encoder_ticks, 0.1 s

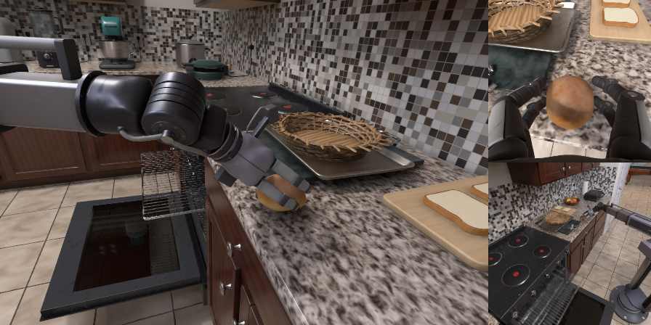R joints 71 102 103 35 -51 42, 432 -758 407, 63 -45 -63, -58 -81 0, 69, tips 18 -43 147, 18 42 147, -18 44 146, -18 -44 147. Torso joints 796. Camera 11 -863 658, 82 37 -44, 43 -90 5
2851,102,103,2445,1472,2529,69,18,-43,147,18,42,147,-18,44,146,-18,-44,147,796

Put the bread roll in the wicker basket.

2851,103,103,2445,1471,2529,69,18,-43,147,18,43,147,-18,42,146,-18,-42,147,818
